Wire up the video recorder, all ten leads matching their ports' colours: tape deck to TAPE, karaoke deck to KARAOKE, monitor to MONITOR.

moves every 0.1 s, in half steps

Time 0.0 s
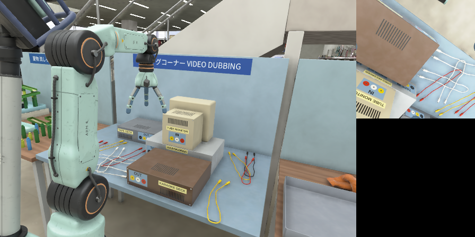C518 R468558465500600501407500536142t500418647i571541647m429541647e438505385

hold
R500496500
R500482500e500484500
R500466500e500466500
R501454502e500456500
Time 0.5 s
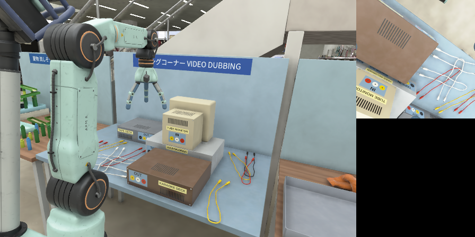C518 R468552465500600501407500536142t500418647i571541647m429541647e438502385

R501448502e500458500
R500448500e500458500
R500452500e500456500
R501458502e499454498
R501460502500500500500e499454498
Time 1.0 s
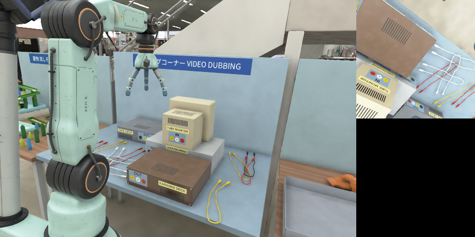C518 R469539465500600501407500536142t500418647i571541647m429541647e438490385

R500458500e499452498
R500468500e499452498
R500484500e499460498
hold
R499502498
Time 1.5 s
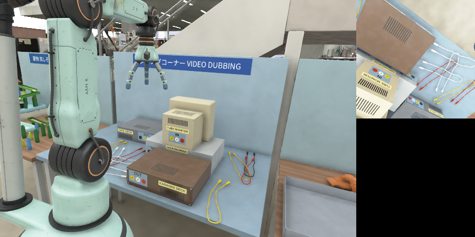C518 R469534466500600500407500536142t500418647i571541647m429541647e438479385

hold
hold
hold
hold
hold
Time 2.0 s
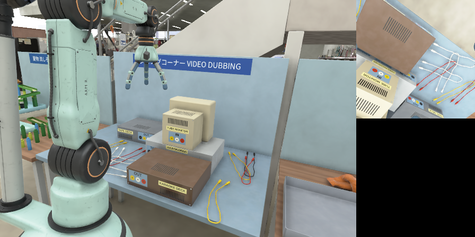C518 R469534465500600501407500536142t500418647i571541647m429541647e438479385

hold
hold
hold
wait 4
R514520492500502500500t500511500i491495500m509495500
R531542485500506500500t500512500i490494500m510494500
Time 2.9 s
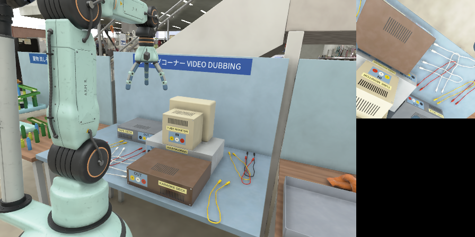C518 R469534465500600501407500536142t500419647i570541647m430541647e438479384

R550564476500512500500t500511500i491495500m509495500
R562582470500516500500t500507499i491495499m509495499
R568592465500518500500t500506500i491495500m509495500
R570592464499520498500t500505500i491495500m509495500
R568590465499522498500t500506500i490494500m510494500
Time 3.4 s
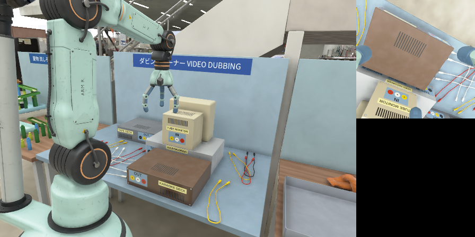C518 R486557457499600501413499550108t500436647i553530647m447530647e438480387

R567590466499522498500t500507500i490494500m510494500
R568592465499524498500t500508500i490494500m510494500
R568592465499526498500t500508500i490494498m510494498
R570592466500526497500t500508500i490494494m510494494
R570594466500526497500t500508500i490494490m510494490
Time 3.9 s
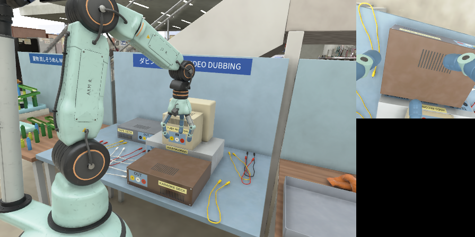C518 R505583448499600500427499568076t500447647i537521645m463521645e447481397

R567592466499524498500t500508500i489494488m511494488
R568592465499524498500t500512494i490495492m510495492
R571592465499526498500t500512490i491495496m509495496
R570592466500526497500t500512488i492495499m508495499
R568594468500524497500t500511491i495497499m505497499
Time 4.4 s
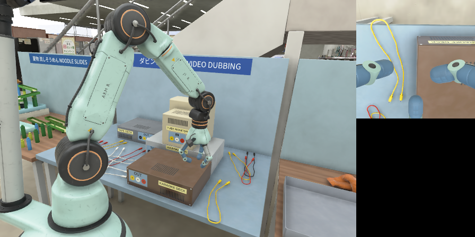C518 R521605439499600500443500582044t500463639i523514633m477514633e467488406

R570592466499522498500t500509495
R570592466499522498500t500506498
R568594468500522497500t500505500
R566594469500520497500t500504500
R562592470499516498500
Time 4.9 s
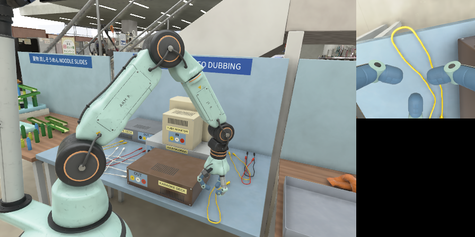C518 R542633430499600500463500593030t500476633i520511633m480511633e491503411

R540580481499510498500t500502500
R519562491500506497500
R506534498500504497500
R501510502
R498502501500500500500
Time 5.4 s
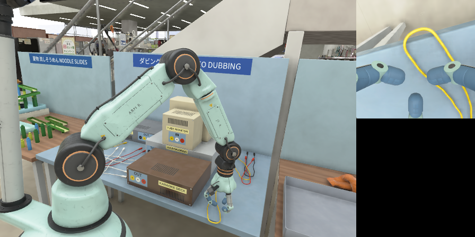C518 R548646427500600500468500595029t500478633i520511633m480511633e501513413

R500500500
R500502500
R498512497
R494524492
R495530489
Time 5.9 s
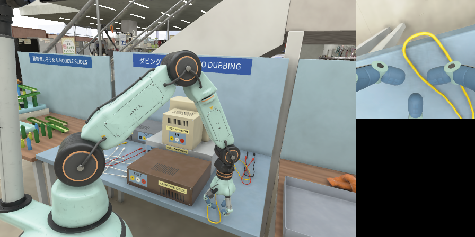C518 R547650426500600500468500595029t500478633i520511633m480511633e502514413

R496532491
R498528494
R499526498
R500524500
R500520500
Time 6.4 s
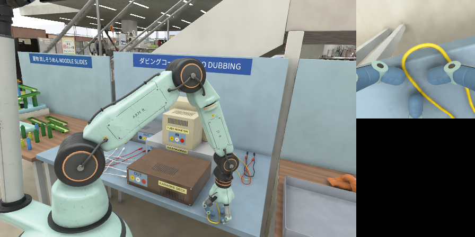C518 R546657425500600500468500595029t500478633i520511633m480511633e505519414

R500512500
hold
hold
hold
R506498498
R513494498t500499501
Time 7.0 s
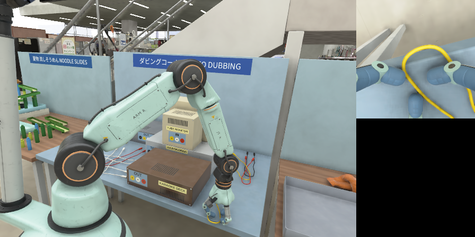C518 R547658424500600500468500595029t500478632i520511633m480511633e506520414

R509500499
R503508500
hold
hold
Rt500505500i496498500m504498500
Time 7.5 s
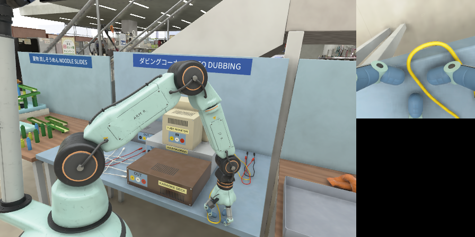C518 R548658424500600500468500595029t500478633i519511632m481511632e507521414

hold
Ri496498500m504498500
Rt500503500i496498500m504498500
Rt500503500i496498500m504498500
Rt500503500i496497500m504498500
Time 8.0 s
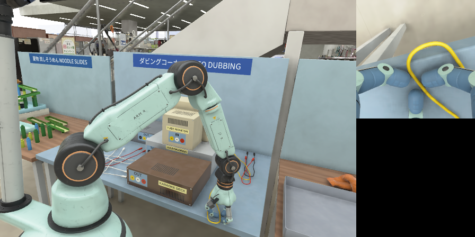C518 R548658424500600500468500595016t500484632i514508632m486508632e507521414

Rt500504500i496497500m504498500
Rt500504500i496497500m504498500
Rt500504500i496498500m504497500
Rt500504500i496498500m504497500
Rt500504500i496498500m504498500
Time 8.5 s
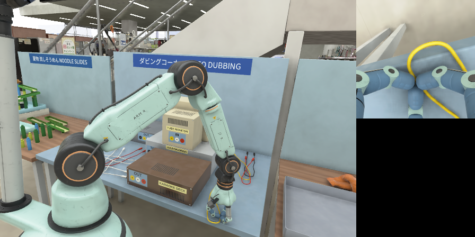C518 R548658424500600500468500595003t500490632i508505633m492505633e507521414

Rt500504500i496498500m504498500
Rt500505500i495497500m505497500
Rt500501499i495497499m501500499
Rt500503498i496498497m504498497
Rt500506496i493496494m507496494
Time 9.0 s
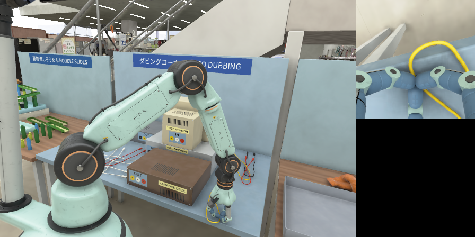C518 R548658424500600500468500595001t500491634i507504634m492504634e507521413

Rt500508494i490494492m511494492
hold
hold
Rt500508495
hold
hold
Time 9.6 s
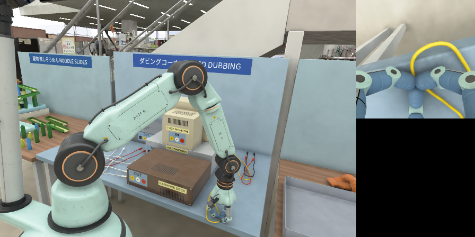C518 R548658424500600500468500595001t500492633i507504634m493505633e507521413

R501490502
R501474504
R498456511
R495446516
R496452518
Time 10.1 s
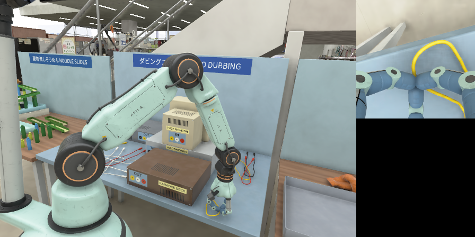C518 R548650426500600500468500595001t500492633i507504634m493505634e502515413

R497464512
R498482507
R500494503
hold
hold
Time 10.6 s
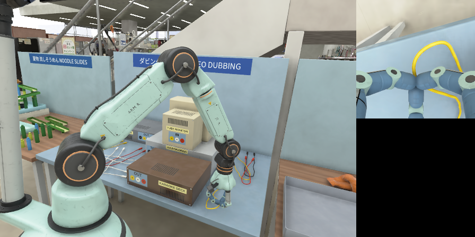C518 R547645428500600500468500595001t500492633i507504634m493505634e500512413

hold
R502480506
R502456513503500500500
R504432522
R506414525500500500500
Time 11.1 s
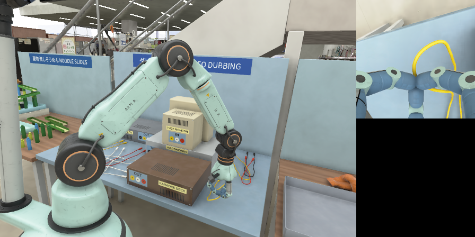C518 R548634432500600501468499595000t500492633i507504634m493505634e495507412

R506406528
R503404528
R502404526
R500402524
R499404523
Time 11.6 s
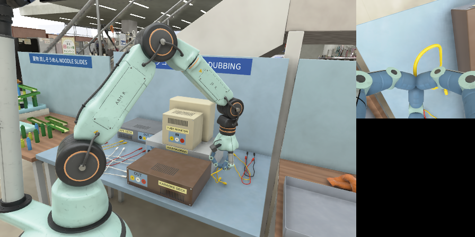C518 R548607439500600501468500595000t500492633i507504634m493505634e483497410

R499404523
R498404524
R498404524
R498404524
R498406524
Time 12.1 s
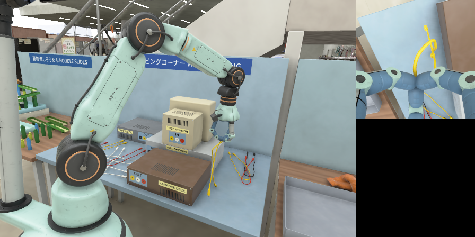C518 R547580445500600501468500595000t500492633i507504634m493505634e475492407

R495406524
R492406523
R486404525
R477408527
R467412526
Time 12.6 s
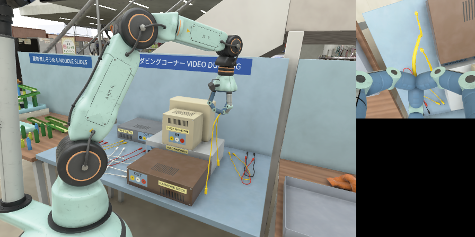C518 R544557451500600500468500595000t500492633i507504634m493505634e470490407

R458414528
R448426531
R436436534
R425450540
R417462543
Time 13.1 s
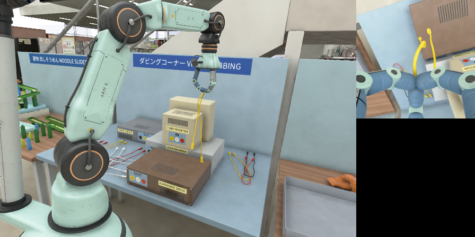C518 R526537461500600500468500595000t500492633i507504634m493505634e461486406

R413478544
R411488545
R413496544
R411498545
R411500548
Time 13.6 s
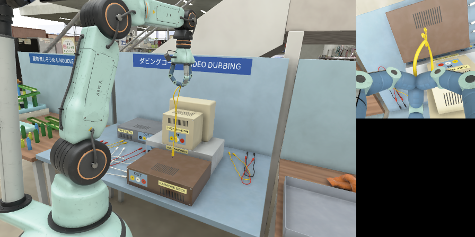C518 R502535473500600500468500595000t500492633i507504634m493505634e451484404

R411500548
R410500546
R411500545
R411500545
R414500545
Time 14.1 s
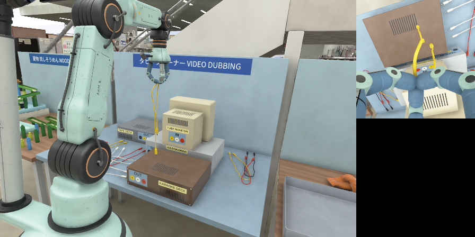C518 R477535485500600500468500595000t500492633i507504634m493505634e446483405

R430500536
R452500525
R475500513
R492500503
hold
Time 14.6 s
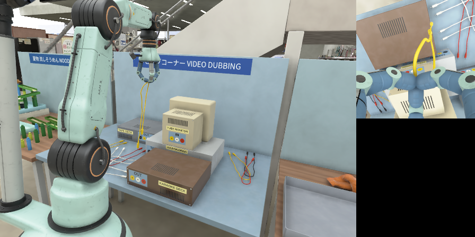C518 R468535490500600501468499595000t500492633i507504634m493505634e445484407

hold
hold
hold
B500502500
B501505500
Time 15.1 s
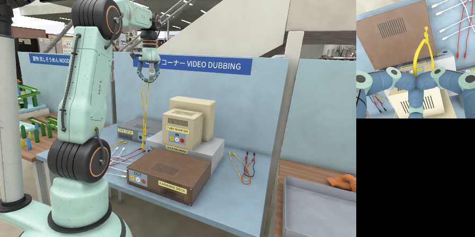C518 R468535489499600501468499595000t500492633i507504634m493505634e445484407

B502508499
B503510499
B503513499
B504516499
B504519498
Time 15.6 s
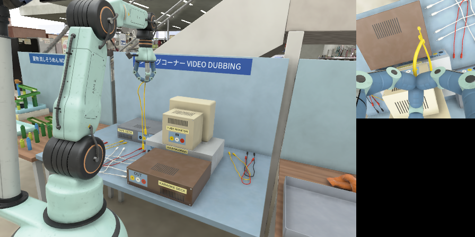C518 R463535493499600501469499595000t500492633i507504634m493505634e440484411

B505521498
B505523498
B506525498
B507528497
B507529497
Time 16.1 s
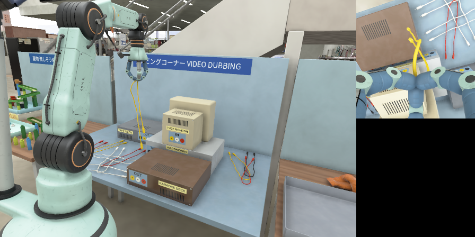C518 R452535501499600501470499595000t500492633i507504634m493504634e429484418

B507531497
B508533497
B508535497
B508536497
B509537497
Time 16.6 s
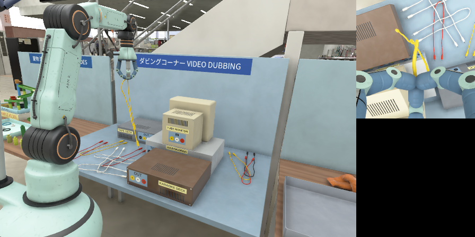C518 R438535512500600501471499596000t500492633i507504634m493504634e414484429

B509538497
B509539497
B509539496
B510539496
B510539497
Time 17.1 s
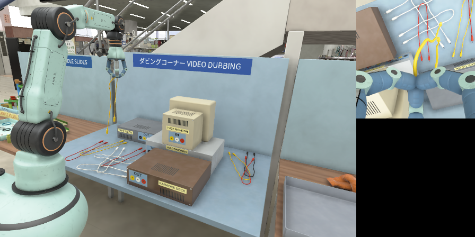C518 R422535525500600501472499596000t500492633i507504634m493504634e397484442

B510540497
B509540496
B509539496
B509538497
B509538497
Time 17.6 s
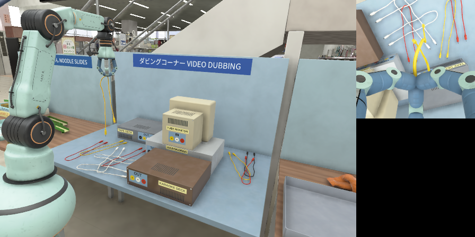C518 R406535537499600501473499596000t500492633i507504634m493504634e380484455

B509537497
B508536497
B508535497
B508532497
B507530497
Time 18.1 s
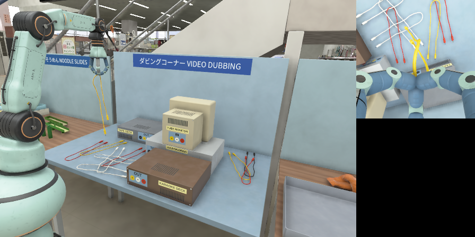C518 R392535548500600501474499597000t500492633i507504634m493504634e364484467

B507529497
B506528497
B506525498
B505522498
B505520498
